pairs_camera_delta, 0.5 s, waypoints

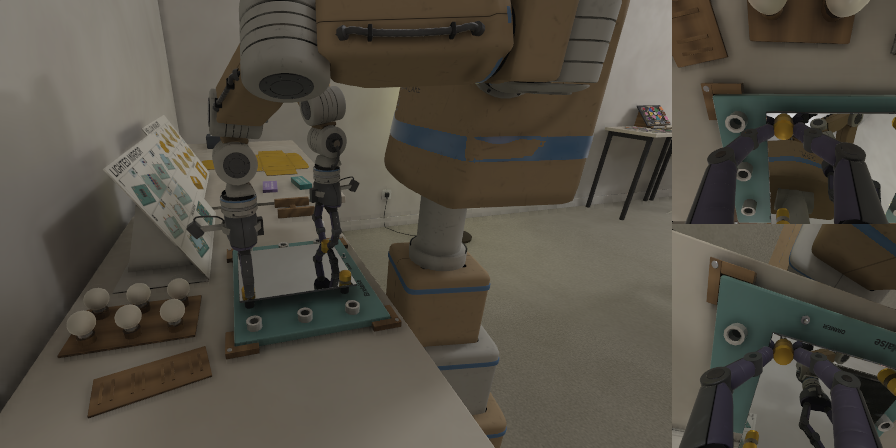R -22 38 835, -1 92 39, 51 34 -79, 21, tips 0 -20 146, 0 18 147. L -164 115 650, -1 92 40, -32 -38 87, 19, tips 0 18 146, 0 -18 146. Base. Camera 425, 1 -92 -39

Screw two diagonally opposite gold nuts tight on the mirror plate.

R: position x=-1 y=-1 z=+0 rotation rx=-0.1 ry=+12.9 rz=+5.5 grip=-21 thumb thumb_x=+0 thumb_y=+32 thumb_z=-17 index index_x=+0 index_y=-43 index_z=-28 | L: position x=+0 y=-1 z=+0 rotation rx=-0.1 ry=+12.9 rz=+5.6 grip=-19 thumb thumb_x=+0 thumb_y=-29 thumb_z=-15 index index_x=+0 index_y=+41 index_z=-25 | base forward=+0 left=+0 turn_left=+0.0
